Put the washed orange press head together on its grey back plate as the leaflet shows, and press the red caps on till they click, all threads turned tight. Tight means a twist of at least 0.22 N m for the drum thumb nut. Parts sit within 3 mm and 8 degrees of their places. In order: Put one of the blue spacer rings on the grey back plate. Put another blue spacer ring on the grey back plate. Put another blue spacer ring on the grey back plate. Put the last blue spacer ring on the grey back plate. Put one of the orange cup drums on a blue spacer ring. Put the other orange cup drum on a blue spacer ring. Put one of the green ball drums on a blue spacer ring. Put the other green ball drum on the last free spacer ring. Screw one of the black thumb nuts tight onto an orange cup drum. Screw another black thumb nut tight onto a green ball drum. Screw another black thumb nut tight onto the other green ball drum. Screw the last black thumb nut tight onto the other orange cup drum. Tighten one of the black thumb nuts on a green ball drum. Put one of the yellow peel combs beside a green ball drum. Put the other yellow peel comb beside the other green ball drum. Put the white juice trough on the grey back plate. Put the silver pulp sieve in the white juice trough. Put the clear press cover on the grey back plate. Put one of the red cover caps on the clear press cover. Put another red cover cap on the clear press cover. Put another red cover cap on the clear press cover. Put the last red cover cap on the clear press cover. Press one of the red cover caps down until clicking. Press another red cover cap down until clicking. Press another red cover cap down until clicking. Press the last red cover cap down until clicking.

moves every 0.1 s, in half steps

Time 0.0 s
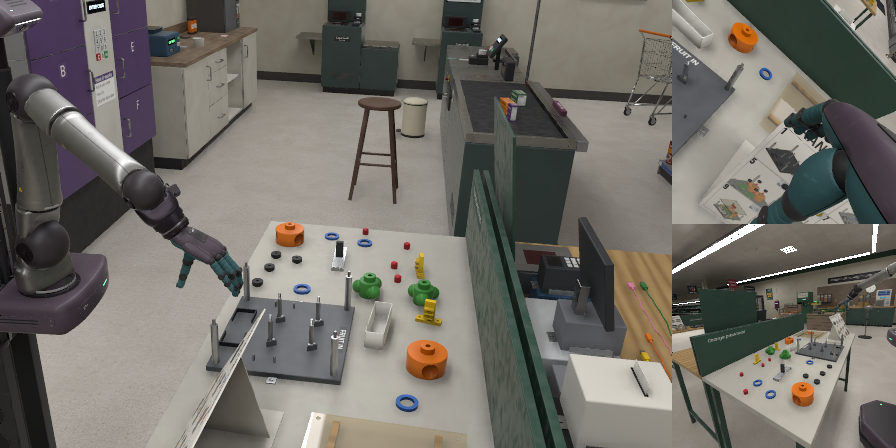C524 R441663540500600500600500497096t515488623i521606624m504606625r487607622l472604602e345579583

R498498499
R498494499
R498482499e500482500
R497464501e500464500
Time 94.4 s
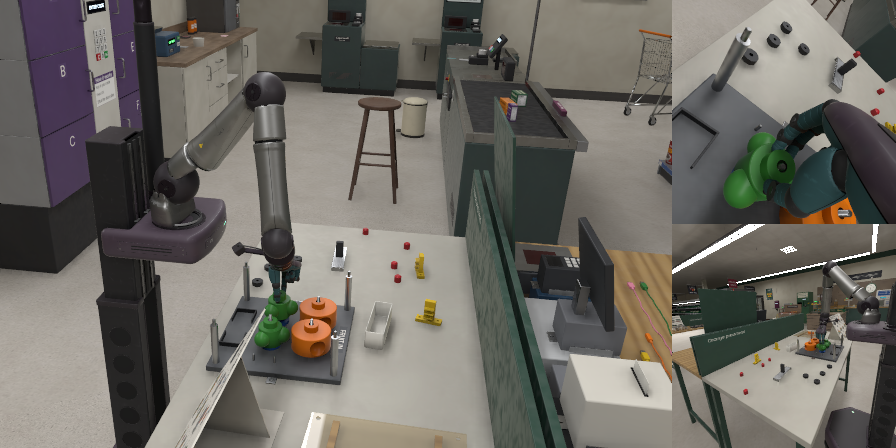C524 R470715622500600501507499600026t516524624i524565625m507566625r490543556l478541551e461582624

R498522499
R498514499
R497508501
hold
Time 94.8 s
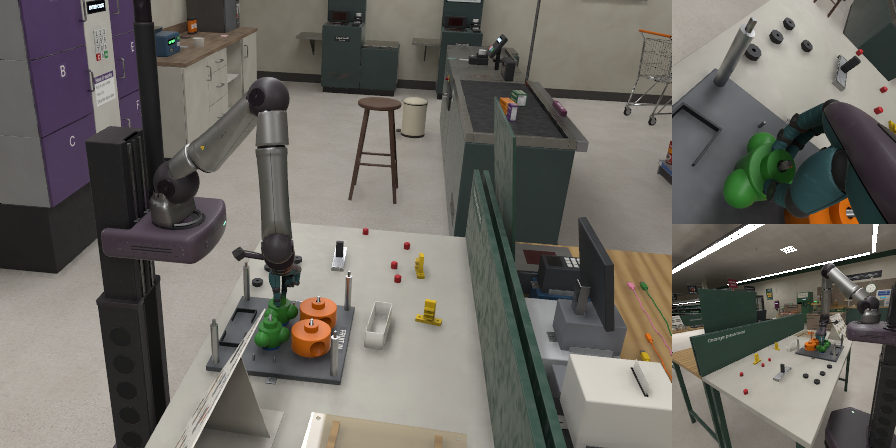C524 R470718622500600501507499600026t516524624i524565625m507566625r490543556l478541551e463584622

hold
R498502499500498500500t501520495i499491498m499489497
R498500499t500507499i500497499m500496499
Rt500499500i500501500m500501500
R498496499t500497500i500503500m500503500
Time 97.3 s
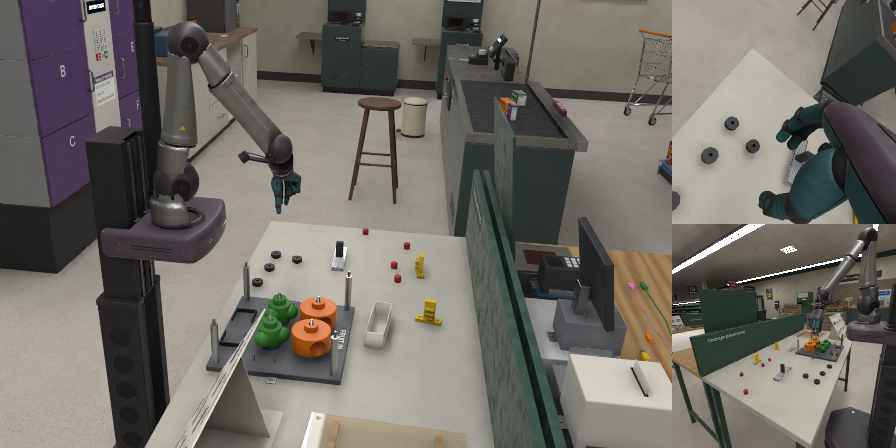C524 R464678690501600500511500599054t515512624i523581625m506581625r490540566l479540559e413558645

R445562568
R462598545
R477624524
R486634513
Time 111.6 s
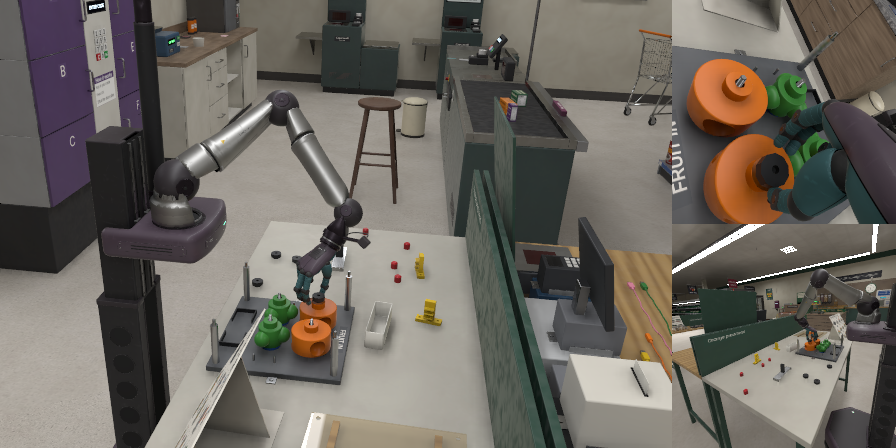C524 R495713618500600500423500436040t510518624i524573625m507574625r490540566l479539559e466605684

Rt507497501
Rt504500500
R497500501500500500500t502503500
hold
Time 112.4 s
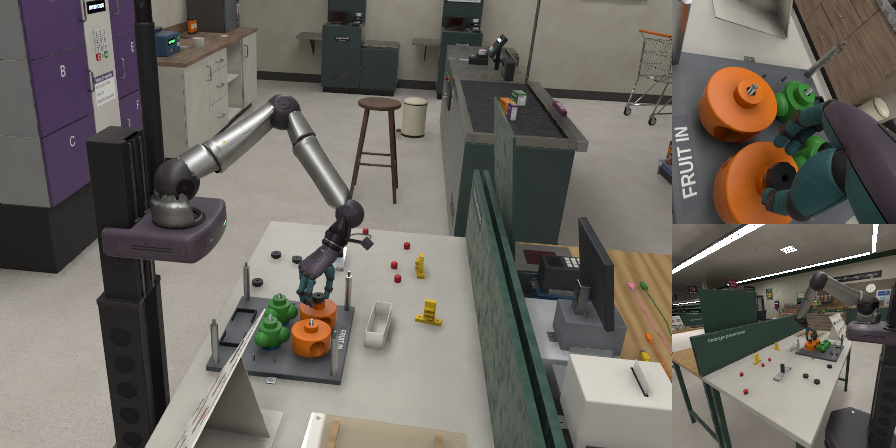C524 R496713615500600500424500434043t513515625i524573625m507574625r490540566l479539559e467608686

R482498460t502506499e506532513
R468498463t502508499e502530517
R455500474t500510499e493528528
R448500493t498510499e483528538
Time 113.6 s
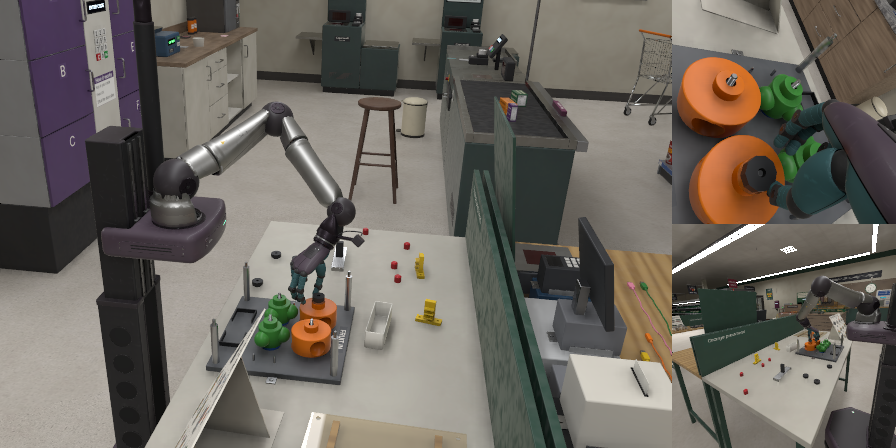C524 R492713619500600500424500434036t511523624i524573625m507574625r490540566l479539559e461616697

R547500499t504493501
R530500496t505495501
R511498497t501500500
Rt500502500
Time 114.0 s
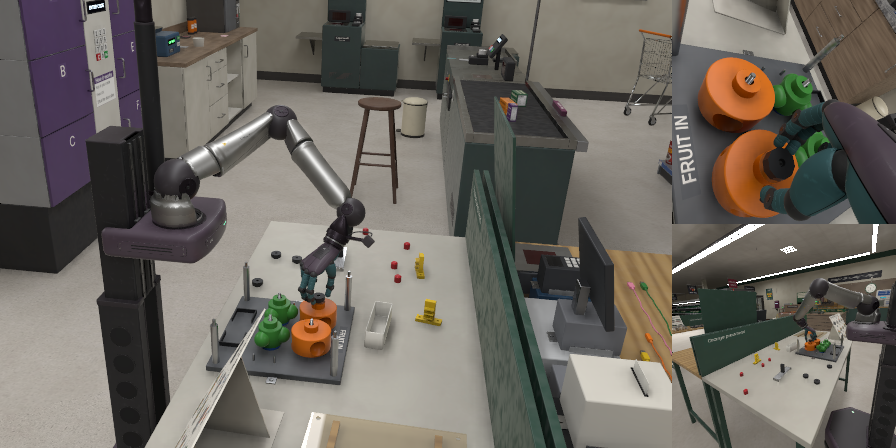C524 R497714619500600500424500435041t516517625i524573625m507574625r490540566l479539559e464618695

Rt499503499
hold
Rt500501500
hold
Rt500504500i500495500m500495500
Rt500505500
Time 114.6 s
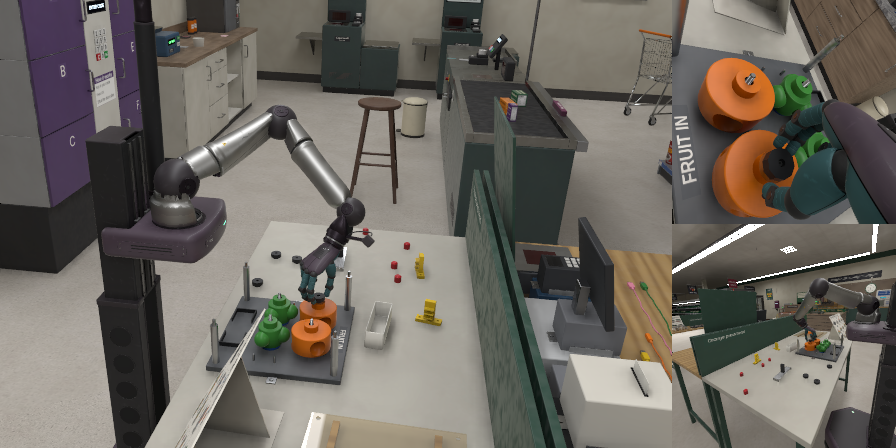C524 R497713619500600500424500435034t515522624i524571625m507571625r490540566l479539559e464618695

Rt500505500i500495500m500495500
Rt500504500i500495500m500495500
R497500498t500504500i499500500m500495500
Rt500504499i499498499m500498499
R497500498500522500500t501515496i499493498m499493497r500500498l500500498
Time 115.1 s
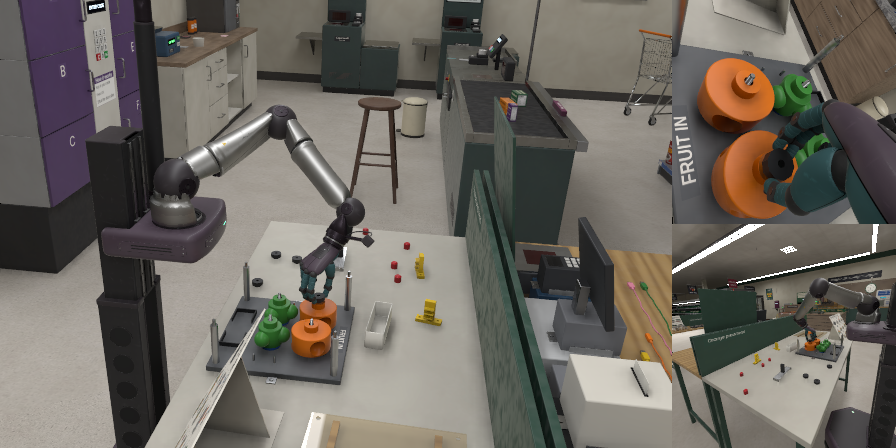C524 R497713619500600500424500435028t515525625i524569625m507567626r490540566l479539559e464618695

R497500498500566500500t502520494i499489497m499491496r500500497l501500497
R498498496500606500500
R498498496500628500500t502520494i498489498m500490497r500500497l501501497
R498498496500634500500t502523492i498488497m500489496r500500497
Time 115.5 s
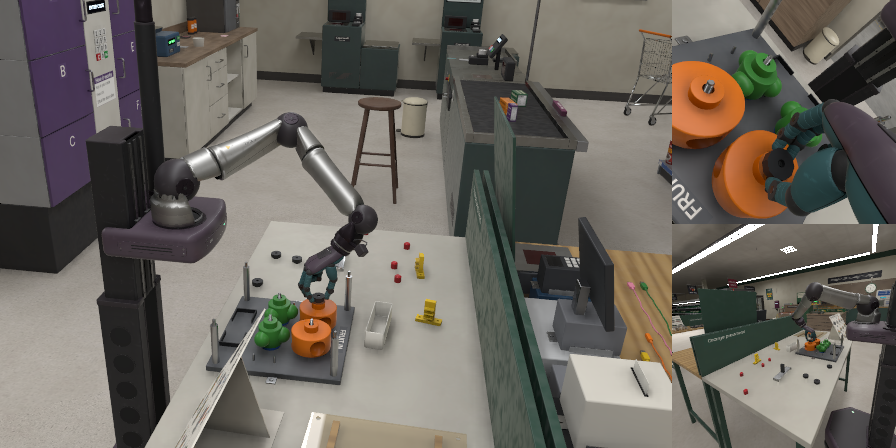C524 R497714619500600499401500487025t515527624i524567625m506566625r490540562l479540556e472620687

R497498498501636498500t503526491i498487496m500488495l500500498
R497498498501636498500t503528490i498486496r500500497l500500498
R497498498503636499500l500500498
R497498498503636499500t504528490i498487496r500501497l500501498
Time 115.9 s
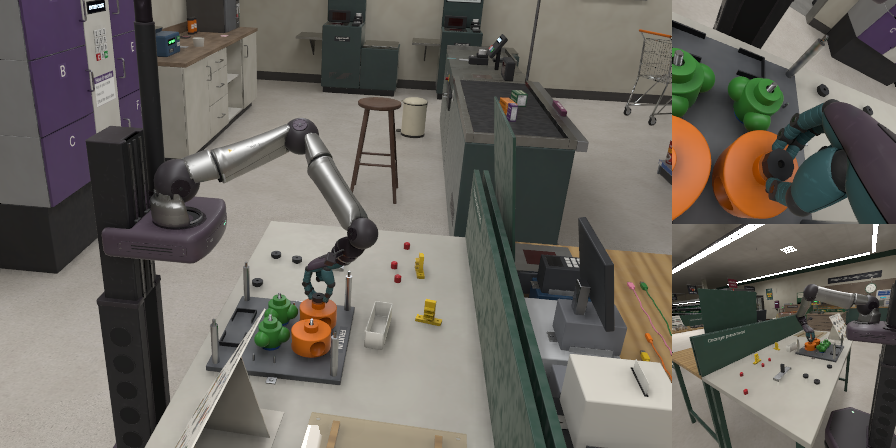C524 R497714619500600499421500562024t514527624i524566625m506566625r490540559l479540553e480620672

R496498500503636499500e516482440
R496498500501636498500
R496498500500636500500r499501499l500501499
R496498500500636500500
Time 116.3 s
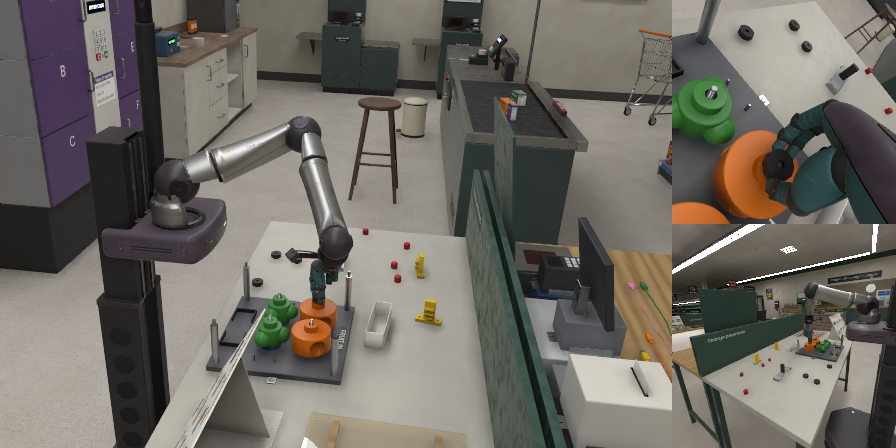C524 R497714619500600499489501599024t514527624i524566625m506566625r490542557l478541552e482616663

R497498501501636498500e488462493
R496498502501636498500t505528490r500501499
R496498502501636498500
R496498502500636500500e464454542
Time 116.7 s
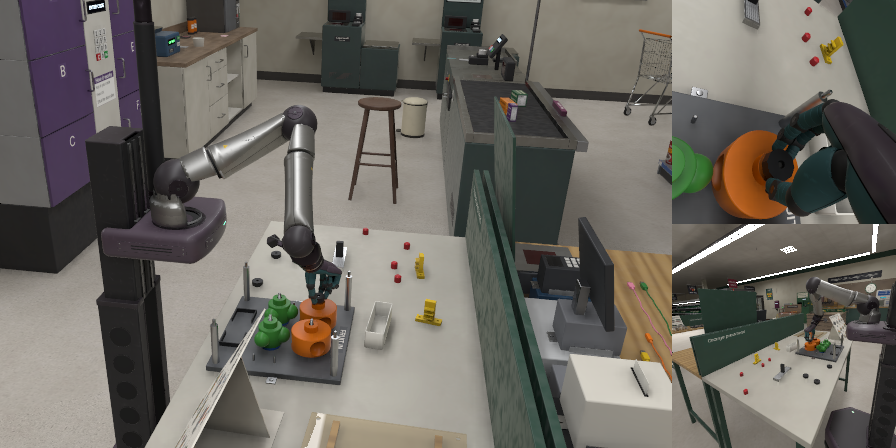C524 R497714618500600500563500578024t514526624i524566625m506565625r490542556l478542551e479609663

R496498502500636500500
R498498503500636500500e444458574
R498498503498636499500
R498498503498636499500
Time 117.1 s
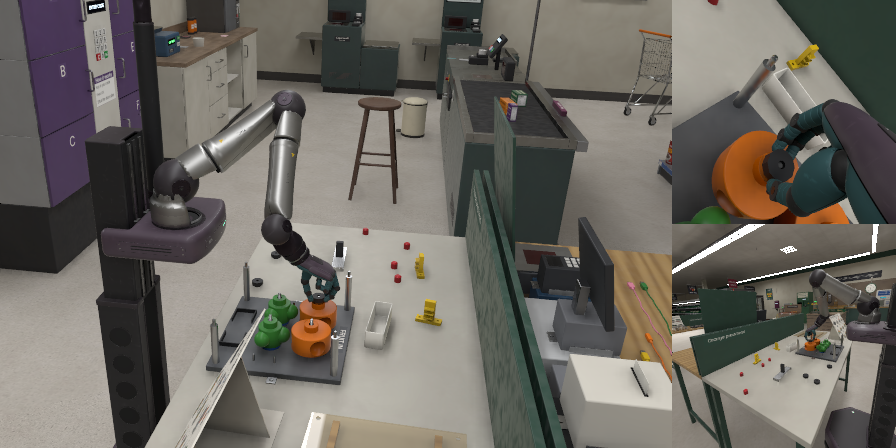C524 R497714619499600500600501510024t512526624i524565625m506565625r490542556l478542551e471602673

R499498502498636499500e413458591
R497498501498638499500t509529490m499489496
R498498499498638499500
R497498501498614499500
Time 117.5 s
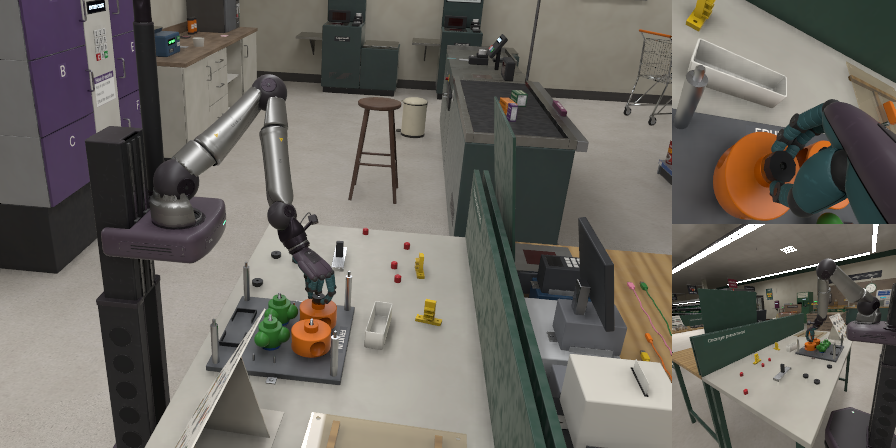C524 R497714619500600500577500437024t509526624i524564624m506567625r490542556l478542551e457595686

R496498500500572500500t513529490i498490497m499487495
R492498498499534502500t514529489
hold
Rt516528490m499484494
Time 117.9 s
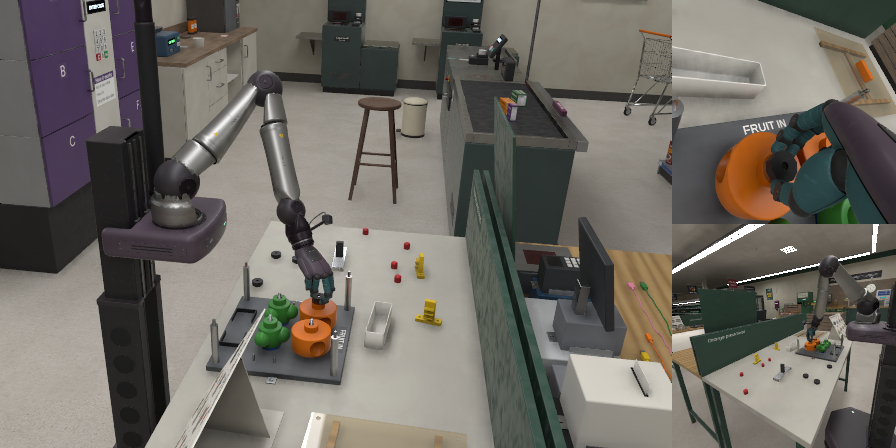C524 R497714619500600500562500421023t509528623i524564625m506568626r490542556l478542551e454592687

hold
R493498496500506500500
R496498495500528500500
R496498495500552500500
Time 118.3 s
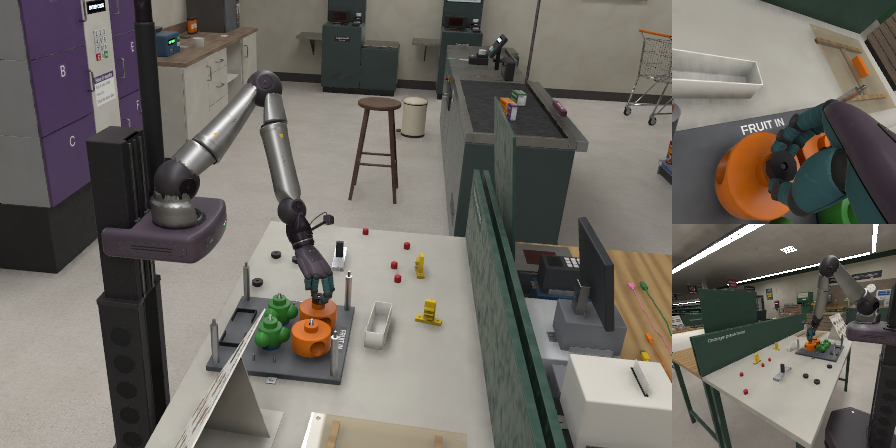C524 R497714619501600500556500417023t511528624i524564625m507568626r490542556l478542551e454592687

R495498497499572502500t515528490
R493498496499574502500
R492500498499556502500
hold
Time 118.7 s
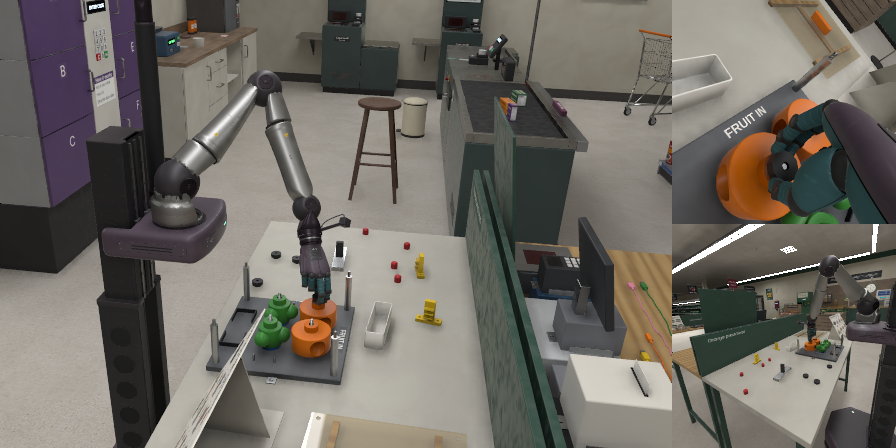C524 R498714619501600500524500403023t511528624i524563625m507569626r490542556l478542551e453592688

Rt516528489m498482492
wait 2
R490498494t509514497i499495499m499490497
Rt500499500i500499500m500500501
Rt500498500i500502500m500502500
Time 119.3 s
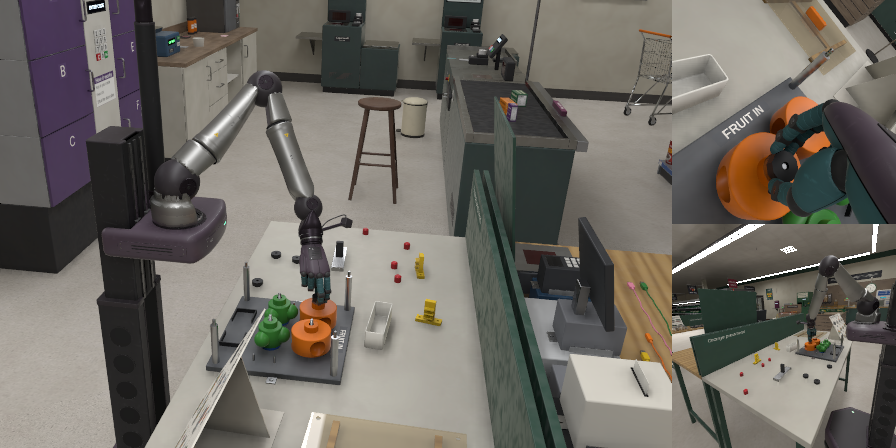C524 R498714619501600500521500402026t511526624i525564625m508571626r490542556l478542551e453593688

R490496497t500496500i500505500m500504500
R491480499t502490500i500511500m500509499r500499502l500499501e488478489
R491464508502498501500t503484500i500517500m499512499r500499504l500498504e470464488
R488454537502484501500t503489501i498515500m499507500l500499503e446454501
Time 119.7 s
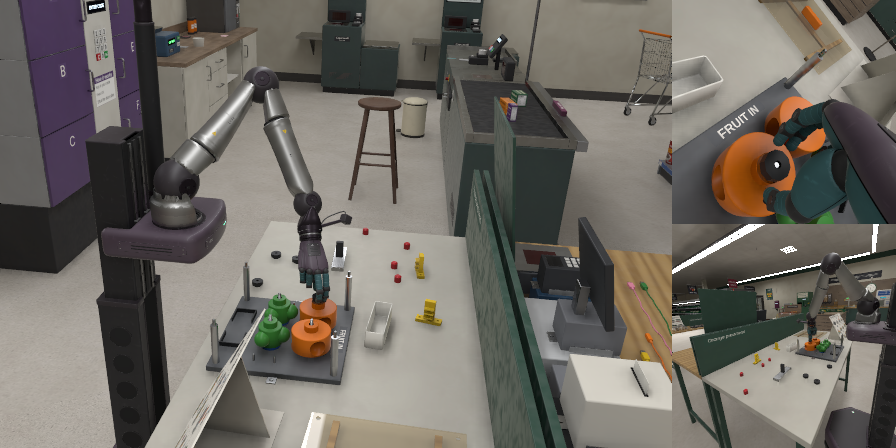C524 R497710620500600500521500402051t513514624i525578625m507581625r490541559l478540554e452590686

R483458566500470500500t502495500i499507500m499502500r500499506l501499506e424458521
R477470600500448500500i499500500r500499505e408468540
R471488619500432500500r500499505l501499504e399482551
R469502627500422500500r500500502
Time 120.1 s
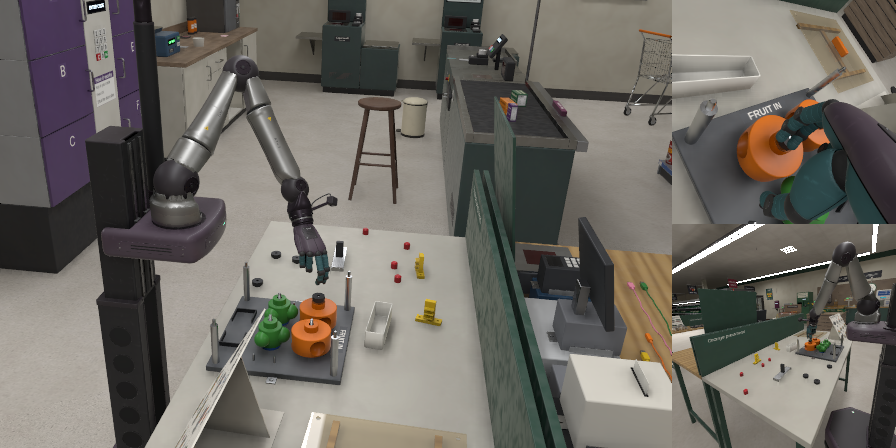C524 R493706637500600500549500413054t515512624i524581625m506581626r490540565l479539559e437584692

R468512632500418500500r500500501
R468518632500418500500
R468524632500418500500
R468526629502418501500
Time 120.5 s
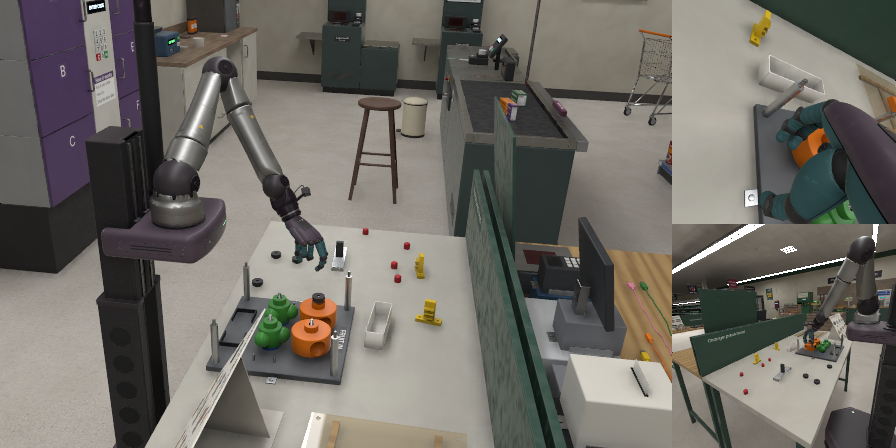C524 R488709660500600499584500446054t515512624i524581625m506581626r490540565l479539559e421587702

R469528630502418501500
R469528630502418501500e427546548
R469530630502418501500e429554547
R469532630503418499500e438556543
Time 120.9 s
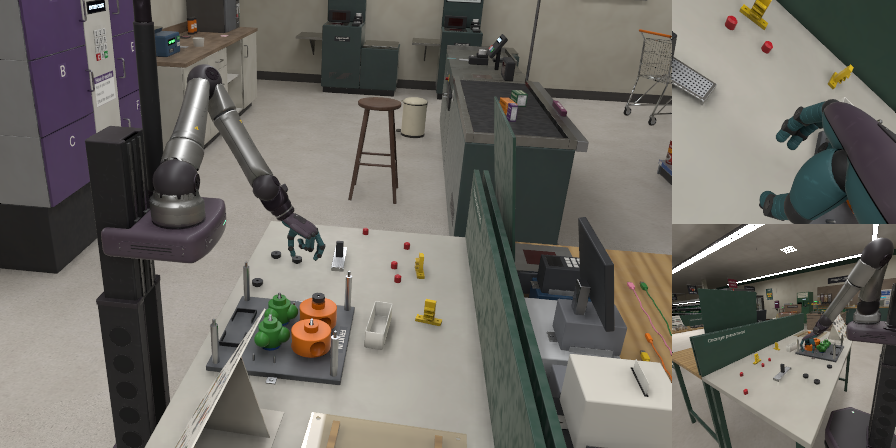C524 R484714682500600499600500492054t515512624i524581625m506581626r490540565l479539559e409594711

R469534627503418499500e452554535
R470536628503418499500e463554532
R471538626500420500500e472552528
R473542616500434500500e481550526
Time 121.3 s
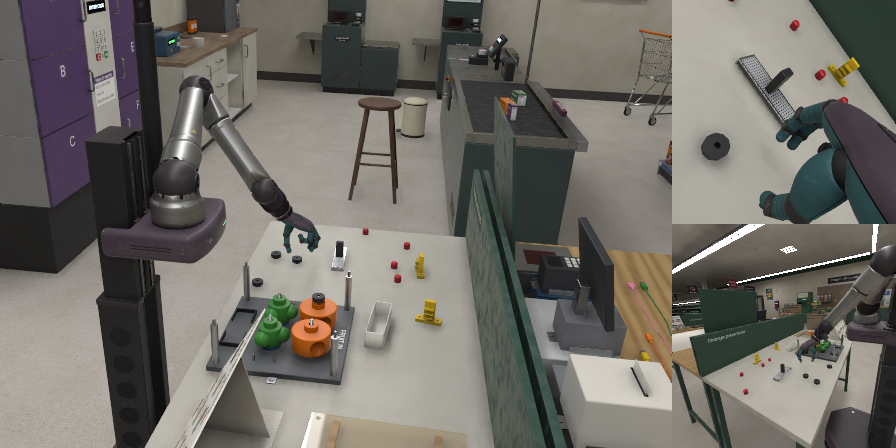C524 R479719702500600500594500534054t515512624i524581625m506581626r490540565l479539559e401603716

R476544602500450500500e485548522
R483546571502470501500e487550523
R490544545e491548520
R495532520e497536514
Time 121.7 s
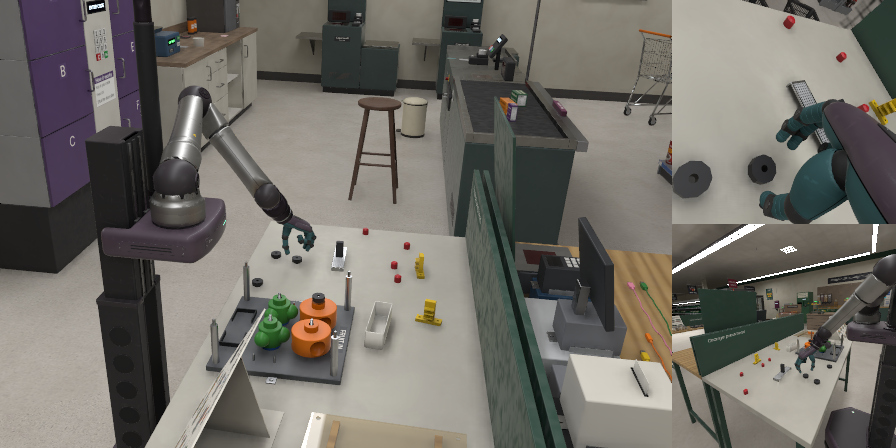C524 R476728717500600499584501555054t515512624i524581625m506581626r490540565l479539559e399612720

Re499518506
hold
hold
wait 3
R500498496
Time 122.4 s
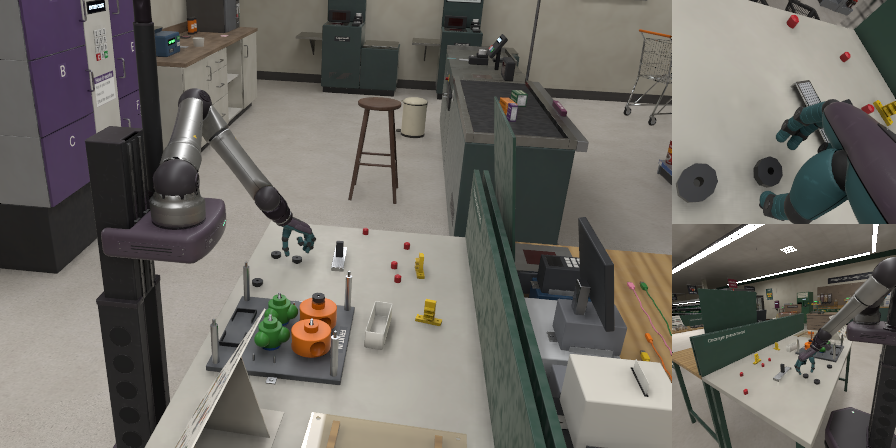C524 R476729717500600500584500555054t515512624i524581625m506581626r490540565l479539559e399614721

hold
hold
hold
R501514498t500505500i500495500m500495500
R501526498500498500500
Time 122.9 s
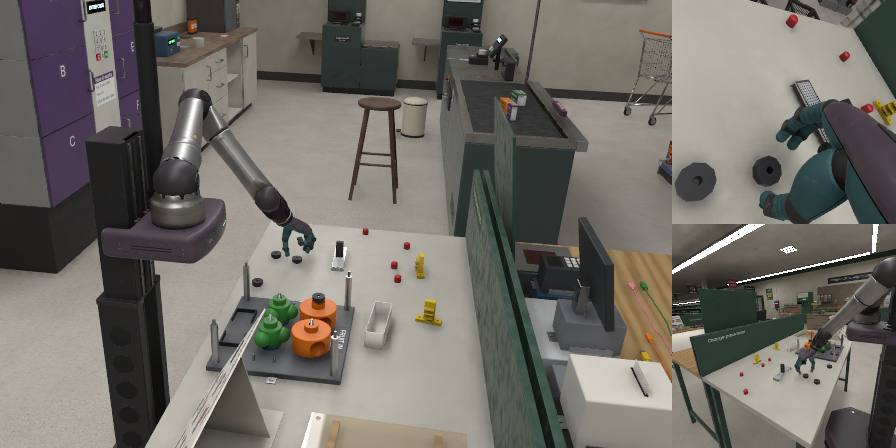C524 R476730717500600500584500555052t515513624i524580625m506580626r490540565l479539559e399614721

R499536497t500505500i500495500m500495500
R499532497500500500500t500504500i500495500m500495500
R499524497t500504500i500495500m500495500
Ri500495500m500494500
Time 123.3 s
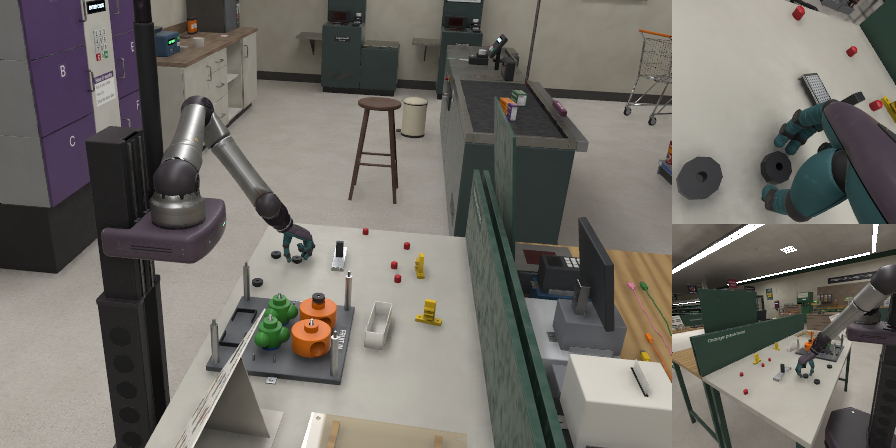C524 R477735717500600500584501555041t515518624i524574625m506574626r490540565l479539559e400620723

Rt500503500i500495500m500494500
Rt500503500i500495500m500494500
Rt500504500i500495500m500494500
Rt500504500i500495500m500494500
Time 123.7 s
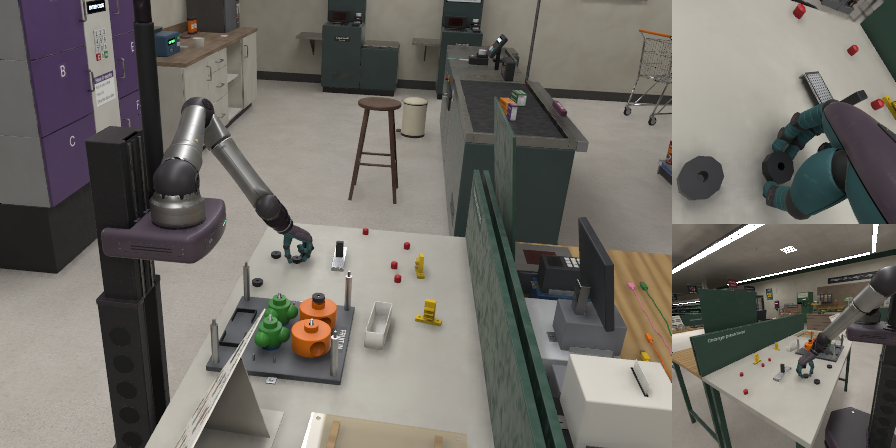C524 R477736717500600500584500555030t515522624i524568625m506567626r490540565l479539559e400621723

Rt500499500i500495500m500499499
Ri500495500m500500499
Rt500505500i500499500m500496499
Rt501514497i499497498m500493498r500500498l500500498
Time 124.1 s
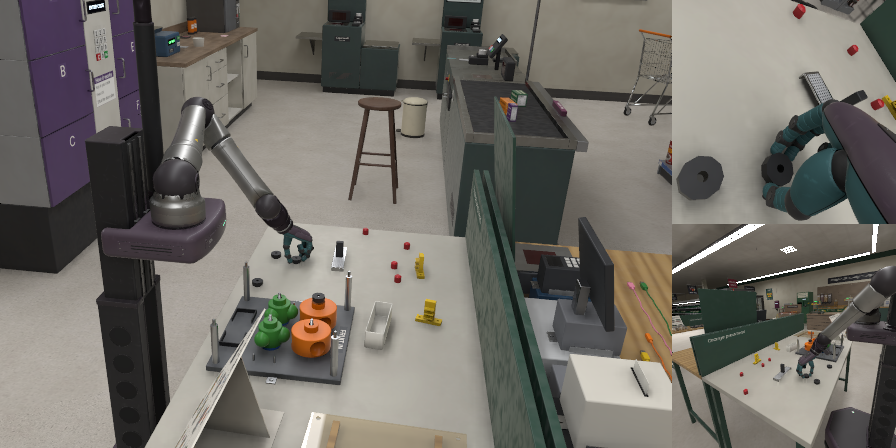C524 R477736717500600500584500555028t515521624i524563626m506565625r490540565l479539559e400621723

R499492497t501512498i499498499m500494499r500500497
R499478497t501513498i499496499m500494498l501500497
R500458493501502498500t501513497i499495499m500492497r500500497e494460487
R500438484501504498500t501514497i499493498r500500497l501501497e494440478
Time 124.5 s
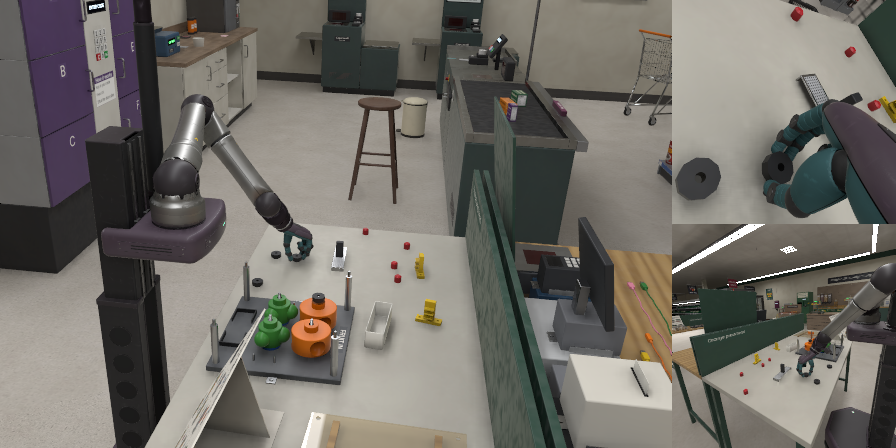C524 R477733717500600500584500555026t515524624i524564625m507565626r490540562l479539556e400618722

R500426463500508500500m499491496e497426473
R502418436500510500500t501515496r500500497l500500498e505418466
R503420410500514500500l500500498e514422464
R504428392500514500500t501516496r500501497l500500498e522434466
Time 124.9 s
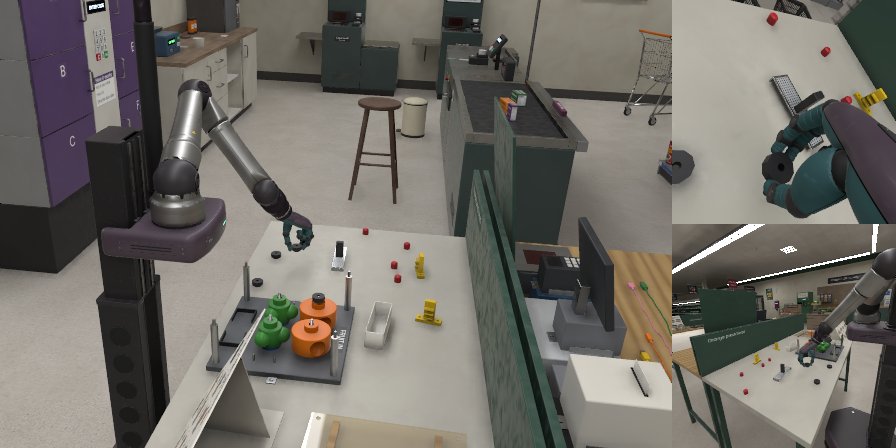C524 R477720708500600500587500550025t515524624i524564625m506564625r490540559l479540554e400605717

R505438383499516502500m500491497l500501498e529446470
R505448383499516502500t501517496i499493498m500490496
R504456392500514500500t501518495i499492498r499501499l500501499
R502462404500510500500t501519495l500501499
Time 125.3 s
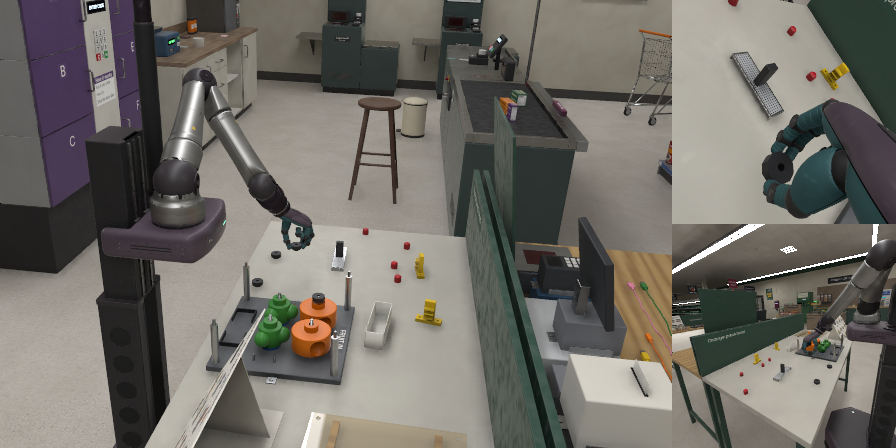C524 R478710689500600500591500542025t515524624i524564625m506564625r490541557l479541552e406596712

R501472429m499489496r500501499e532482484
R501484459r500502499e518492492
Rt501520495e507500500
Rm500489495
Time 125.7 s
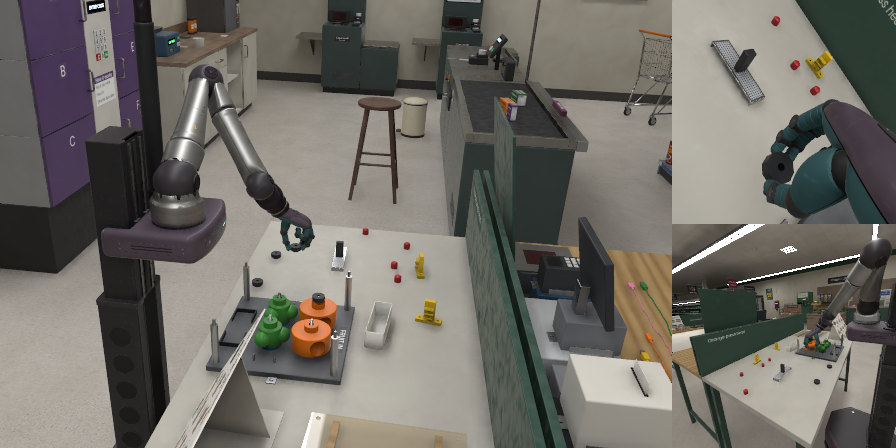C524 R478707680500600500592500540025t515524624i524564625m506564626r490543556l478541551e410594710

hold
hold
B499501500
B495508500
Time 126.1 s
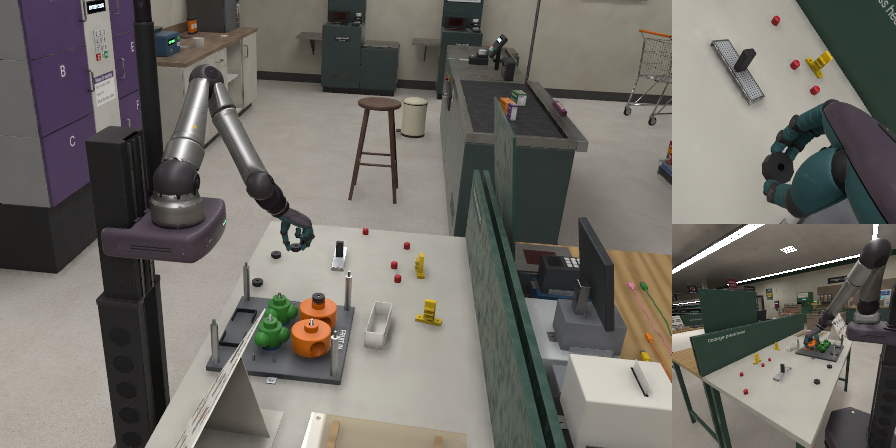C524 R478707680500600500592500540025t515524624i524564625m506564625r490543556l478541551e410594710

B486520499
B477534499
B471543499
B470545499
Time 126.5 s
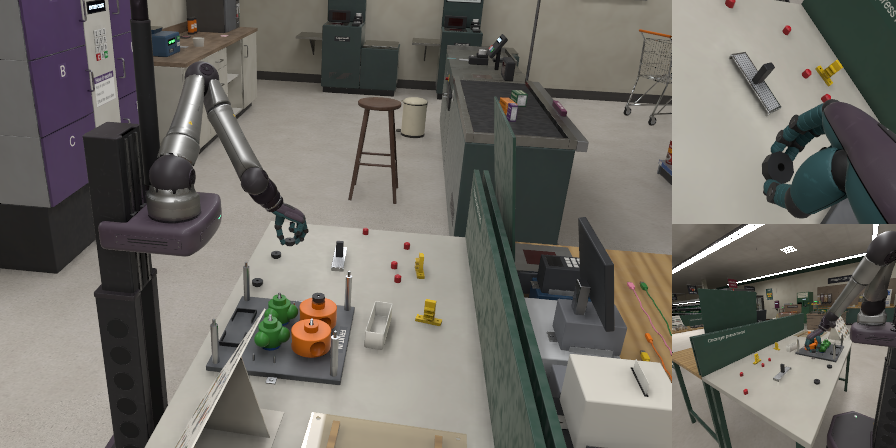C524 R471707692500600500592500540025t515524624i524564625m506564625r490543556l478541551e403594723

B473541499
R501500494 B480531499
B489516499
hold
